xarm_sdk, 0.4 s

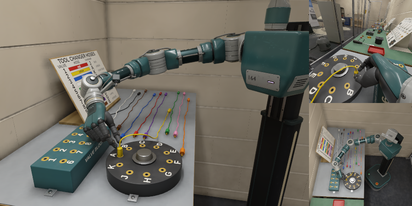R 636 -66 80, -38 44 -82, 60 79 15, 4, tips 21 34 123, 16 62 125, 7 45 63, -10 43 56, -22 42 51. Base. Camera 809 504 404, -45 -83 -32, -88 47 1
arm.set_servo_cartesian([636.3, -65.6, 79.9, 169.6, -34.0, 148.8])
arm.set_gripper_position(38)
arm.move_thumb(21.4, 34.1, 123.3)
arm.move_index(16.3, 62.1, 125.1)
arm.move_middle(6.7, 44.7, 62.8)
arm.move_ring(-10.5, 42.9, 55.9)
arm.move_little(-22.1, 42.1, 51.1)
base.move(0.0, 0.0, 0.0)

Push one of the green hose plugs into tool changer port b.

arm.set_servo_cartesian([617.0, -90.9, 114.5, 171.8, -23.4, 157.9])
arm.set_gripper_position(117)
arm.move_thumb(16.8, 27.3, 124.3)
arm.move_index(15.4, 67.9, 125.1)
arm.move_middle(6.7, 43.2, 72.3)
arm.move_ring(-10.3, 41.0, 61.0)
arm.move_little(-20.9, 39.7, 58.1)
base.move(0.0, -0.1, 0.0)
